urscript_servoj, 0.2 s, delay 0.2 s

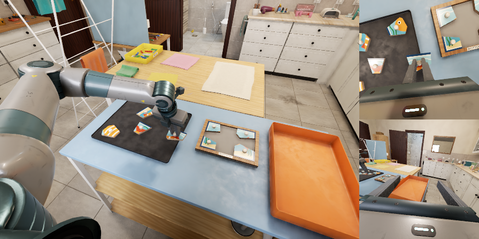R joints -44 24 66 141 112 -48 139, 340 -450 272, 93 36 -7, 36 -93 -3, 128. L joints 85 55 -98 120 -115 75 70, 582 279 83, 29 0 -96, 0 -100 0, 18. Torso joints 704. Base. Head 26 43. Camera 127 36 635, 66 32 -68, 44 -90 0
servoj([-0.7734, 0.4174, 1.1544, 2.4562, 1.9512, -0.8368, 2.4232]) # right
rq_move(0) # right
servoj([1.4800, 0.9523, -1.7124, 2.0950, -2.0049, 1.3008, 1.2181]) # left
rq_move(220) # left
set_torso([0.704])
set_base([0.000, 0.000, 0.0000])
set_head([0.4526, 0.7437])

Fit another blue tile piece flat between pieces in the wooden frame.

servoj([-0.7732, 0.4142, 1.1556, 2.4555, 1.9554, -0.8396, 2.4176]) # right
servoj([1.4796, 0.6518, -1.6818, 1.8182, -1.9788, 1.3327, 1.2876]) # left
rq_move(255) # left
set_base([0.000, 0.000, -0.0001])
set_head([0.4505, 0.7439])
